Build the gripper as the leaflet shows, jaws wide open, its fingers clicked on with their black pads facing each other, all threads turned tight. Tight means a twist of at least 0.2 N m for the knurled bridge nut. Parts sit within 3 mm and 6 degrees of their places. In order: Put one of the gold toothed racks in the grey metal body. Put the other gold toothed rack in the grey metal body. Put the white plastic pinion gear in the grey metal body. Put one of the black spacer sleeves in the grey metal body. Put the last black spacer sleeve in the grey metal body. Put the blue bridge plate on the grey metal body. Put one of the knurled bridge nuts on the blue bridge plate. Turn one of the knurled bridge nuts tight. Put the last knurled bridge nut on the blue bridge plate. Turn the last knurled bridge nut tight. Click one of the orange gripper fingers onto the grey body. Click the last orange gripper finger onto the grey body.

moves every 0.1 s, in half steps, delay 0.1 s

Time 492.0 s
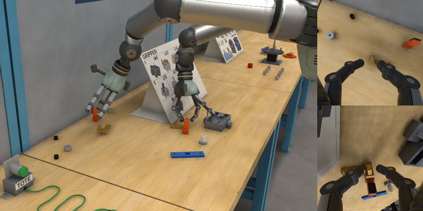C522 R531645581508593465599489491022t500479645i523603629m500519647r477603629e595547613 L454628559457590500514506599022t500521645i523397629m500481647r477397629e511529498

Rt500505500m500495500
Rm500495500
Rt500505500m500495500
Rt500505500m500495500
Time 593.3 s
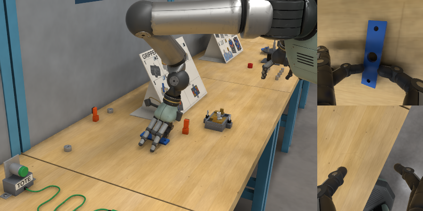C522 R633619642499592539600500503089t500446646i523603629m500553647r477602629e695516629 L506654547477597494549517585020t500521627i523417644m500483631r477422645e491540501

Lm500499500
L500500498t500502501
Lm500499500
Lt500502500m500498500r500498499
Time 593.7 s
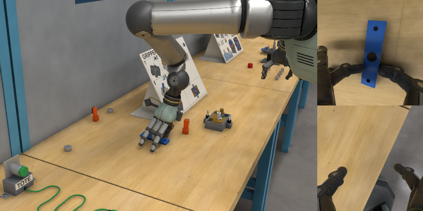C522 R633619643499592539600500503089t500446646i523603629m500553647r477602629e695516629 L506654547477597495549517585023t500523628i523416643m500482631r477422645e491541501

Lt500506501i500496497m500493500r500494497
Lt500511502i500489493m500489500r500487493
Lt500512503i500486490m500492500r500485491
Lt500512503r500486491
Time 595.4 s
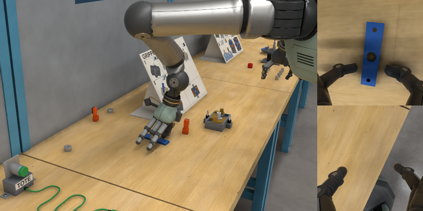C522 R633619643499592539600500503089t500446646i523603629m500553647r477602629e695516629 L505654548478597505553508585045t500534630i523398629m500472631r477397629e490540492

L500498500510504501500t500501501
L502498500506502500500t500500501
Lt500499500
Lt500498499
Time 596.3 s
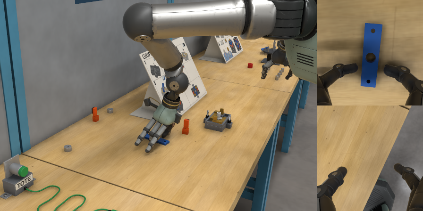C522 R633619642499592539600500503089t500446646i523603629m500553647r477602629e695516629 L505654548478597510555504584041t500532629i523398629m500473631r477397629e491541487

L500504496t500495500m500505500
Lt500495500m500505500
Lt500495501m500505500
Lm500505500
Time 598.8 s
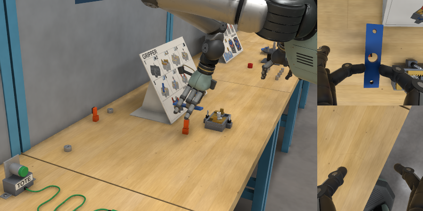C522 R633619643499592539600500502089t500446646i523603629m500553647r477602629e695516630 L541626568477597509548503588021t500524629i523422645m500485631r477416643e506517537

L605472559500492500500e600456604
L603478559500494500500r500500499e604460591
L585502547500494500500t500485491r500504502e592484574
L554534531r500506503e557520552
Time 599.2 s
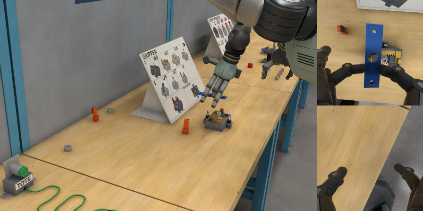C522 R633619643499592539600500503089t500446646i523603629m500553647r477602629e694516629 L564621581476597507543504590021t500524630i523423645m500485631r477416642e528509557

L529558514e530546536
L508566503502500498500e515554523
L498558496e501554512
L498542496e496546506
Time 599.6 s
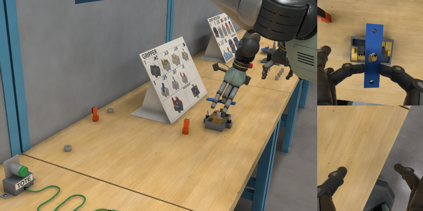C522 R633619643499592539600500503089t500446646i523603629m500553647r477602629e694516630 L570634584476597507542504591021t500524630i523423645m500485631r477422645e532519563

L500526496t500486492m500520488r500501500e494530502
L500510498t500490494i500502501m500514492r500502501
Lt500493496m500510495r500502501
Li500501500r500501500
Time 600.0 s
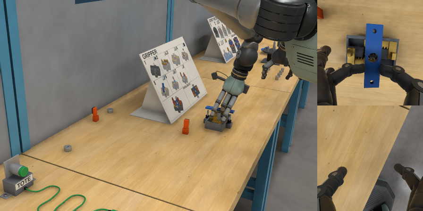C522 R633619643499592539600500503089t500446646i523603629m500553647r477602629e695516629 L569639584476597507542503591021t500524630i523423645m500485631r477423645e532523563

hold
Li500499500r500499500
hold
L498498496
hold
L498498496
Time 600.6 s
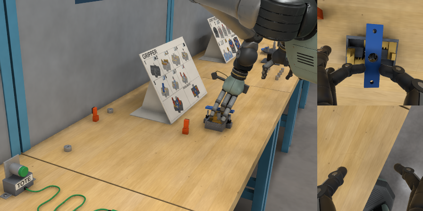C522 R633619643499592539600500503089t500446646i523603629m500553647r477602629e695516629 L569638584476597507542503591021t500524629i523423646m500485631r477423646e532523563

hold
hold
L498502494510504501500
L497506492518506499500
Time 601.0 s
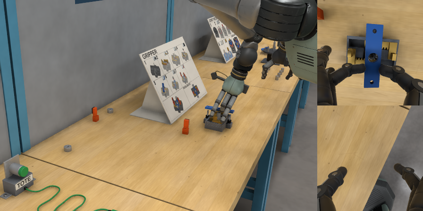C522 R633619643499592539600500503089t500446646i523603629m500553647r477602629e695516629 L569638584476597508542503591021t500524629i523423646m500485631r477423646e531523563

L497508492514504499500
L498506494506502498500
L500504496
hold
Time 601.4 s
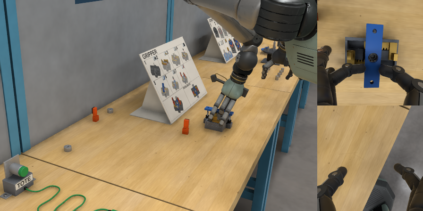C522 R633619643499592539600500503089t500446646i523603629m500553647r477602629e695516629 L568640583478596517545495589021t500524629i523423646m500485631r477423646e529524562

hold
hold
L500498498498500500500
L500500500498500502500
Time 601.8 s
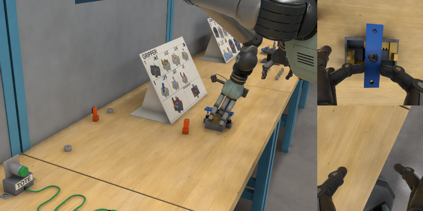C522 R633619643499592539600500503089t500446646i523603629m500553647r477602629e695516629 L569640583478596516545495589021t500524629i523423646m500485631r477423646e529524562

hold
L500502498
L500502498
L500504498
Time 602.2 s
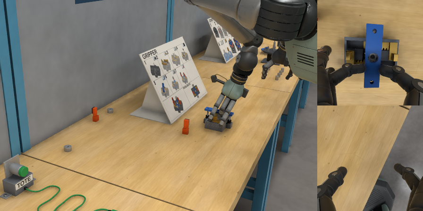C522 R633619643499592539600500503089t500446646i523603629m500553647r477602629e695516629 L569641583477596516545496589021t500524629i523423646m500485631r477423646e530525562

L500504498
L500504496
hold
hold
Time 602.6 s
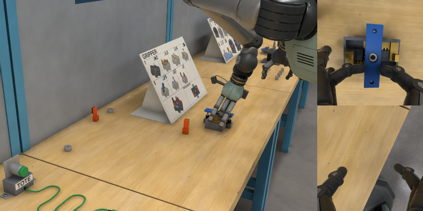C522 R633619643499592539600500503089t500446646i523603629m500553647r477602629e695516629 L569642583477596516545496589021t500524629i523423646m500485631r477423646e530526562

L500498498
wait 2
L500504498
L500510498
L500514496
L500512498
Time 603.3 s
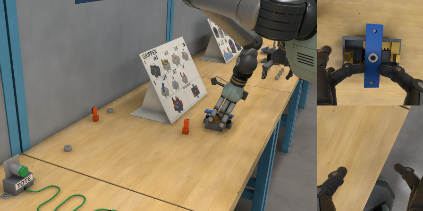C522 R633619643499592539600500503089t500446646i523603629m500553647r477602629e695516629 L569644583477596516545496589021t500524629i523423646m500485631r477423646e530527563

L498512498
L498510498
Lt500492495m500509496r500500499
L500502496i500499499m500511495
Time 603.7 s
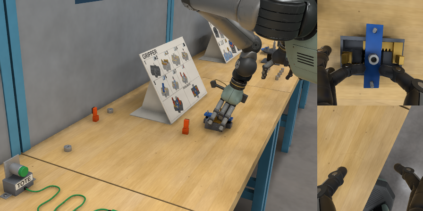C522 R633619643499592539600500503089t500446646i523603629m500553647r477602629e695516629 L569646583477596516545496589021t500524629i523423646m500485631r477423646e531529563

Lm500510496
Lm500511495r500499500
Lt500493497m500509496
Lt500498499m500503499
Lt500501500i500501501m500499500r500501500
hold
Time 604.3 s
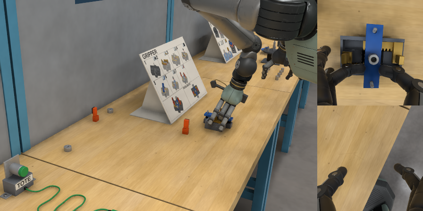C522 R633619643499592539600500503089t500446646i523603629m500553647r477602629e695516629 L569646583477596516545496589022t500524629i523422645m500485631r477422645e531529563

Lt500501500m500499500
Lt500502500m500498500
Lt500504500i500498499m500495500r500498499
Lt500507500i500490495m500489500r500490495
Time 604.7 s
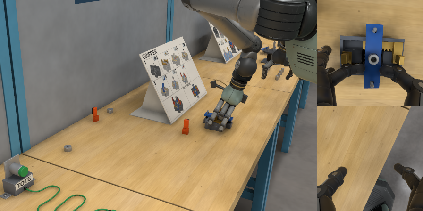C522 R633619643499592539600500503089t500446646i523603629m500553647r477602629e695516629 L569646583477596516545496589024t500525629i523423646m500484630r477423645e531529563

Lt500507501i500486492m500487501r500483491
Lt500503501i500486492m500487501
Lt500499500i500487491m500489501r500485490
L498500496t500497500i500488491r500490492
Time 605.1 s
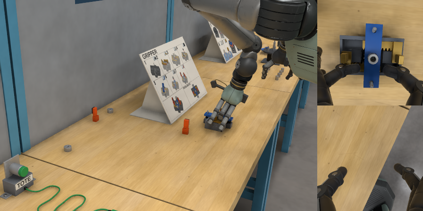C522 R633619643499592539600500503089t500446646i523603629m500553647r477602629e695516629 L569646583477596516545496589039t500531629i523407637m500474629r477406636e531529563

Lt500497500i500491493m500492502r500492494
Li500494495
Lm500495503r500498498
hold
hold
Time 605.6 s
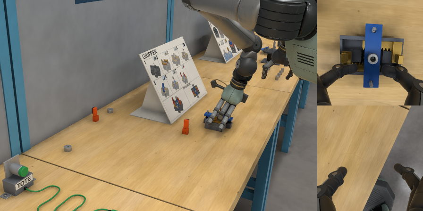C522 R633619643499592539600500503089t500446646i523603629m500553647r477602629e695516629 L569646583477596516545496589038t500528629i523398630m500472629r477398630e531529563

Lm500496504r500499499
Lm500497504
hold
Lm500497503
L498496496m500497503
L498484498
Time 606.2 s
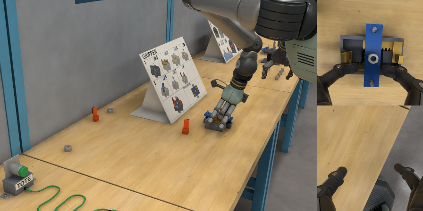C522 R633619643499592539600500503089t500446646i523603629m500553647r477602629e695516629 L569646583476596515545497589037t500528629i523398629m500473630r477397629e531529563

L498464498m500498502
L492448494500498500500m500501500
L461450480500496500500m500503498
L422460465498492502500
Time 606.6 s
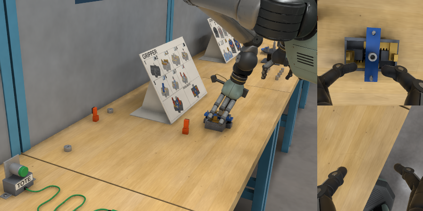C522 R633619643499592539600500503089t500446646i523603629m500553647r477602629e695516629 L567638583476596516544496590039t500528629i523398629m500471633r477397629e526522559

L399476454498490502500m500502498e424470429
L387488451498490502500e421478417
L387494449498490504500e416506405
L389494449498490504500e419518393
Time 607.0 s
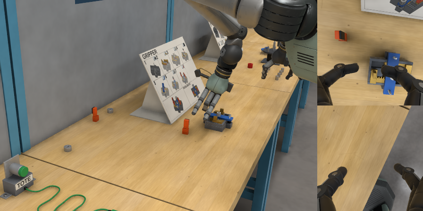C522 R633619643499592539600500503089t500446646i523603629m500553647r477602629e695516629 L545633574474596513538498593037t500528629i523398629m500473631r477397629e509518541

L391494449498490504500
L393494451498490504500e443514390
L397494453498490504500e451522389
L401500454498492504500e463524395
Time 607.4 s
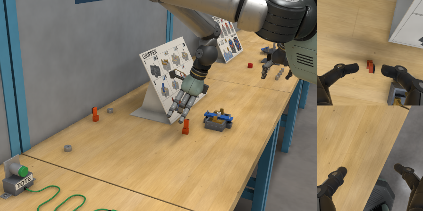C522 R633619643499592539600500503089t500446646i523603629m500553647r477602629e695516629 L521632564471595509531500595037t500528629i523398629m500474631r477397629e495521516

L432510468498494504500e478524430
L461516482e488528461
L486510493e495522486
hold
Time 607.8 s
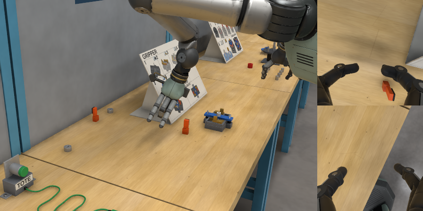C522 R633619642499592539600500503089t500446646i523603629m500553647r477602629e695516629 L508634558469595507527502596037t500528629i523398629m500474631r477397629e492525505

hold
hold
hold
hold
